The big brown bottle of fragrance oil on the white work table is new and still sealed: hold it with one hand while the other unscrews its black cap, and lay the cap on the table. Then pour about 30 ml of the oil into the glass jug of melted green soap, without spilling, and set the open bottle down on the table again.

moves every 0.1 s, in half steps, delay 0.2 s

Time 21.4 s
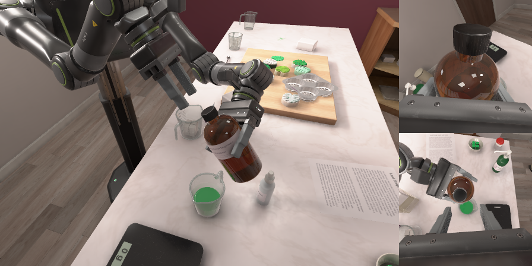C542 R493564346551583478478488403056e415563389 L508594334455550426445550567085e502589439

L495494503500500497500
hold
hold
hold
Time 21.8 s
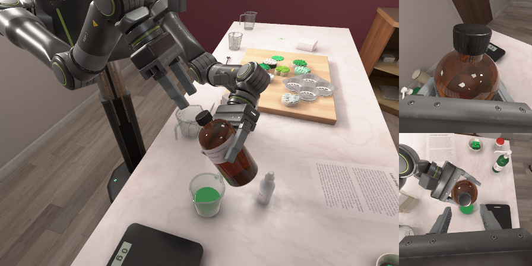C542 R494564347551583478478488403056e415563389 L507595333455551427447551568085e502589438

L496494505
hold
L495494506
hold
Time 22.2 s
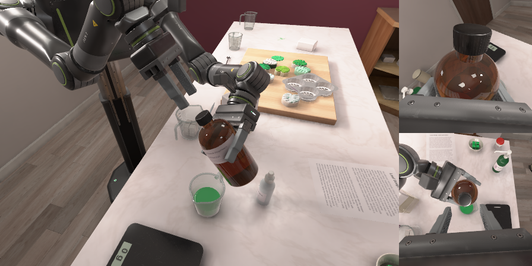C542 R493564346551583478478488403056e415563389 L507595333455551427447551568085e501589438

hold
hold
R500506503
R508518499501502498500
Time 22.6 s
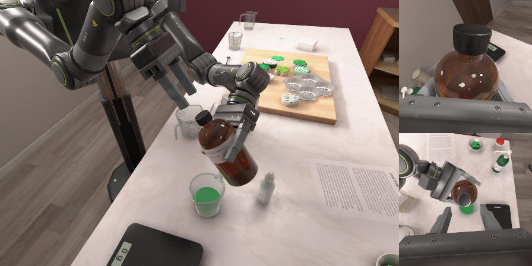C542 R493564346551583478478488403056e415563389 L507595334455551427447551568085e501589438

R515530498501504498500
R520536496
R520534496500502500500
R514528496
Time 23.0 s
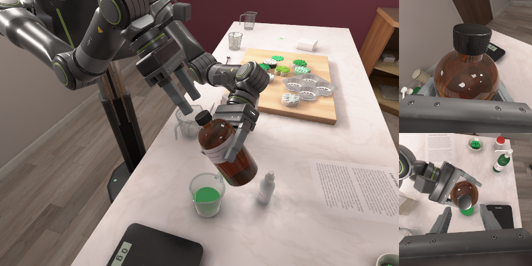C542 R497569345551583478477489403056e416564390 L507595334455551427447551568085e501589438

R507520498
R501512498
hold
hold
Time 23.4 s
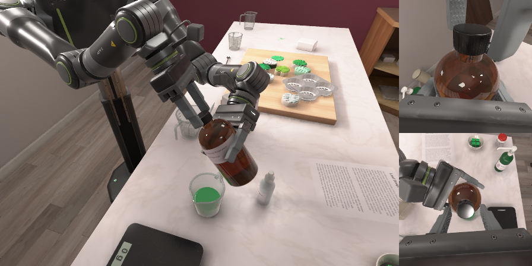C542 R501575344551583478476489404056e417564391 L507595334455551427447551568085e501589438

R493496505500500500460
R493498505500500500460
R495498503500500500460
hold
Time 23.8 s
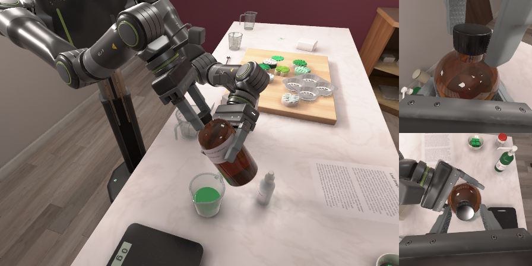C542 R501576344551583478476489404056e417563391 L507595334455551427447551568085e501589438

R495496503
R493496505501500498460
R495496503500500500490
R495496503498500499490
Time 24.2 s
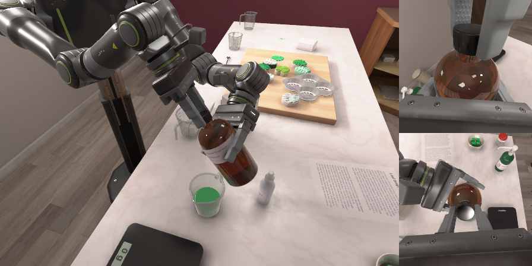C542 R501576344551583478476489404034e417563391 L507595334454551427447551568085e501589438

R493496505498500499490
hold
hold
hold
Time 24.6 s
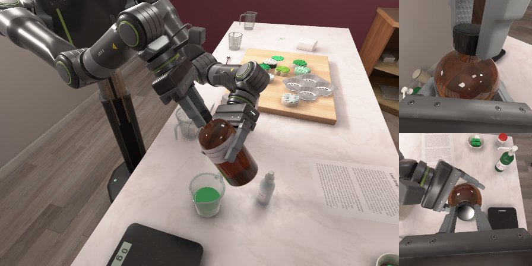C542 R501576344551583478476489404034e417563391 L507595334455551427447551568085e501589438

hold
hold
hold
R493496505
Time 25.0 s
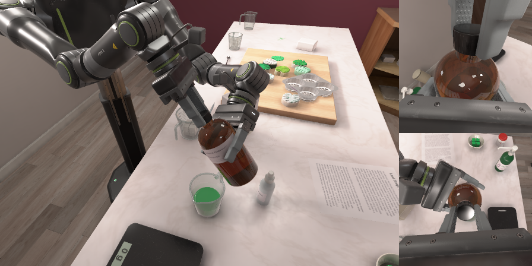C542 R501576344551583478476489404034e417563391 L507595334455551427447551568085e501589438

R493494505
hold
hold
R493496505492486503500
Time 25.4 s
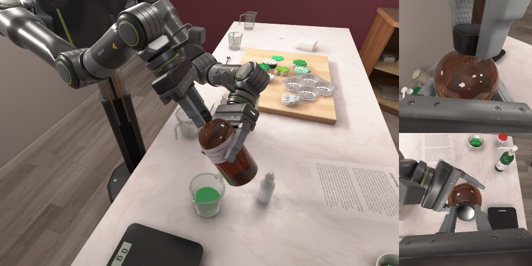C542 R501575344551583478476489404034e417563391 L507595334454551427447551568085e501589438

R493496505481468507500
R493496505471450512500
R492496506461436517500
R492494506453422520500 L496494505
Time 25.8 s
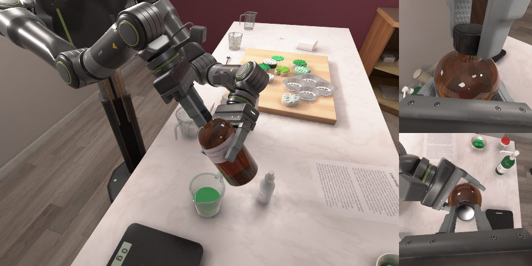C542 R501575344551583478491479403034e417563391 L507595334455550426446551567085e501590439

R492496506448414523500
R492496506448412523500
R490496505448410523500
R490496505446410525500
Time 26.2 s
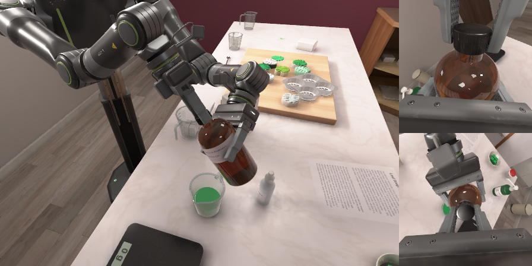C542 R501575344551583477550450429034e417564391 L507595334454550427447551568085e501589438

R490498505446412525500
R490498505446412525500
R490498505445412526500
R490498505445414526500
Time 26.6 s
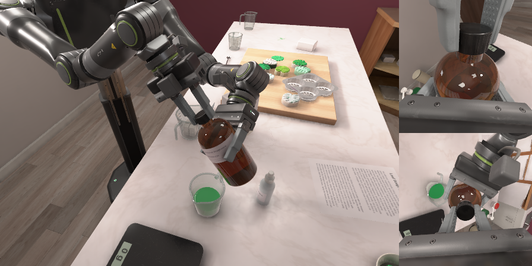C542 R501575344552582478584446500034e416564391 L507595334454550427447551568085e501590438

R489498504445414526500
R489498504445414526500
R487498502445414526500
R487498502444414525500
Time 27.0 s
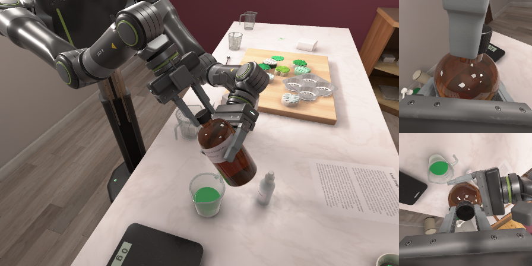C542 R501575344552583479567476570034e417563391 L507595334454550427447551568085e501590438

R487498502444414525500
R489498501444414525500
R489498501442414524500
R489498501442414524500
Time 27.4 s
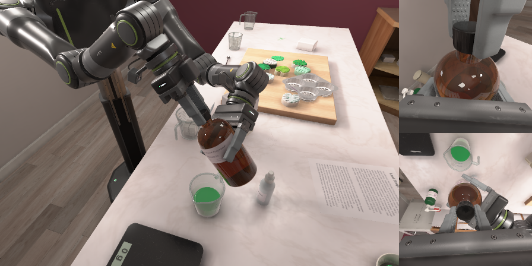C542 R501575344552583479507520598034e417563390 L506595334454550426448552568085e501590438

R489496501442416524500
R489496501442416524500
R490496499443414522500
R490496499443414522500
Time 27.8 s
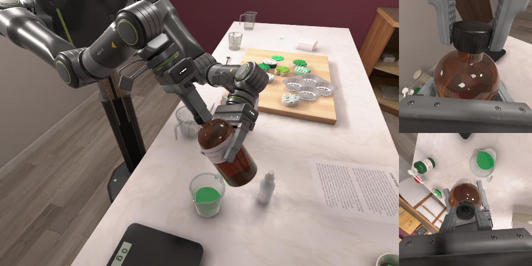C542 R501575345551583479443551565033e417563391 L507595334455550426448552568085e501590438

R490496499442414521500
R490496499442412521500
R490496502446416522500
R492496503454428519500
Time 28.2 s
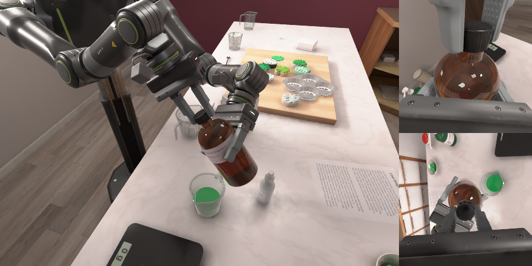C542 R501575344551583478414550491033e417564391 L507595334455551427447551568085e501589438

R492496503467444514500
R492496503481470507500
R490494505
R490494505
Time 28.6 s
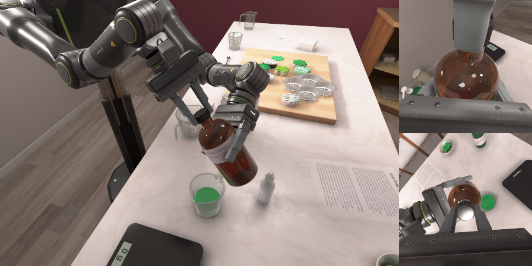C542 R500574344551583478427529439033e417564391 L507595334455551427447551568085e501589438

R493496505500500500500
R495496503
hold
R493496502
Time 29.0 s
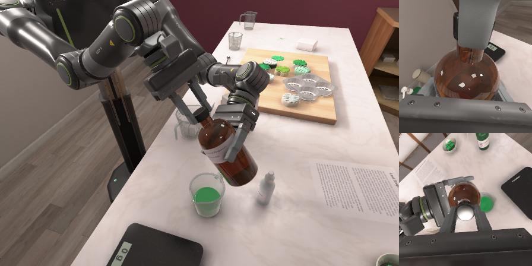C542 R500574345551583477427528437033e417564391 L507595334455551427447551568085e501589438

R488488505500500500500
R479478508
R461470511501504496500
R443472514502510491500
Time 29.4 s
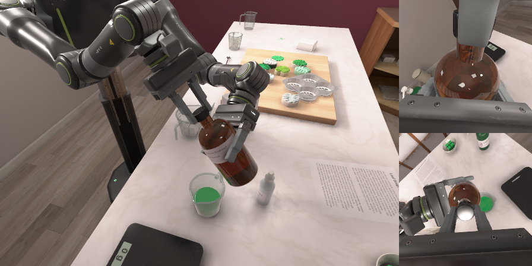C542 R500573345551583478427528437033e416564391 L507595334455551427447551568085e501589438

R429512505507512495500
R423556497511512502500
R429582491512514508500
R437592490512514511500
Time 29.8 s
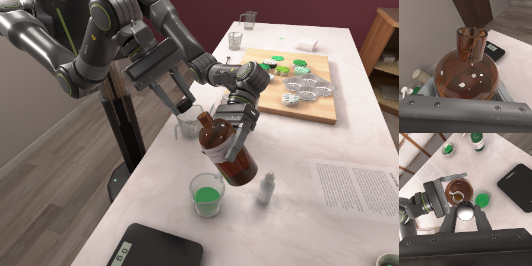C542 R489570346553581476425532442033e413573390 L507595334454551427447551568085e502589438

R441596491511514512500
R441594494511514512500
R442594497511512515500
R442596497512512516500
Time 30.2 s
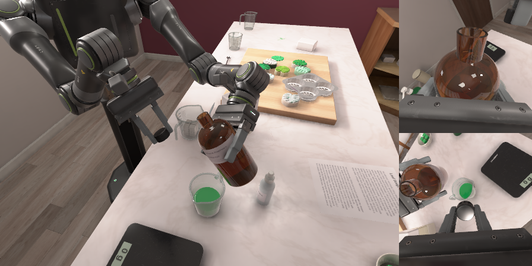C542 R474593343544587479416531455033e405591394 L507595334455551427447551568085e502589438

R443596498514512518500
R445598499513512519500
R450598499513512522500
R456598501514510526500
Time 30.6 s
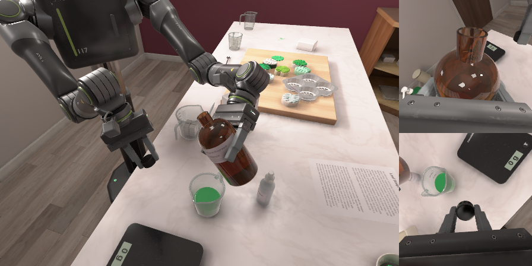C542 R462614342530594485409524466033e399600397 L507595334455551427447551568085e502589438

R467596501515508529500
R479592500516508527500
R486578501513506522500
R489564504508504515500
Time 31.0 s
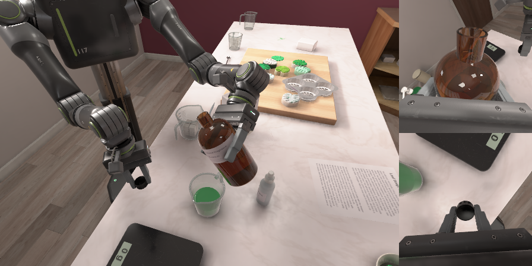C542 R454637342510599495404508475033e398599395 L507595334455551427447551568085e502589438

R490544505
R493528505502500501500
R496516505
R497506503498500499522
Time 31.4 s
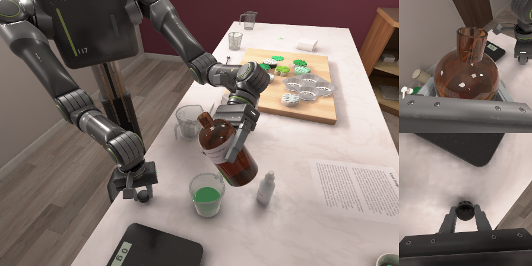C542 R453650342500600501403500478033e399597394 L507595334455551427447551568085e502589438

R495502503
hold
hold
hold
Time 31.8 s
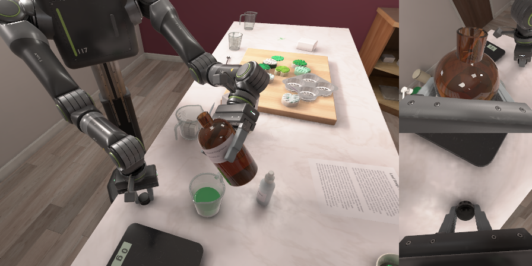C542 R453652342500600500403500478039e400597394 L507595334455551427447551568085e502589438

hold
hold
hold
R496486505500500500514 L496494505501498498500
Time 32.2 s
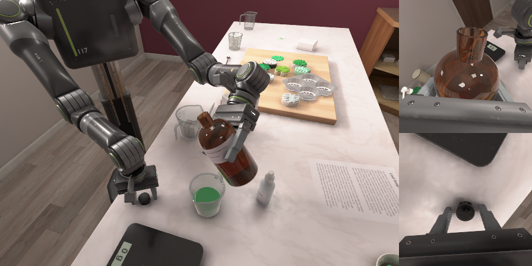C542 R453653342500600500403500478055e399597394 L507595334455551427447551568085e502589438

R495470503 L495494503503498503500
R490446499 L490492505506496505500
R481430491498500499500 L489490506509492508500
R463424473490504496500 L488488505512488513500
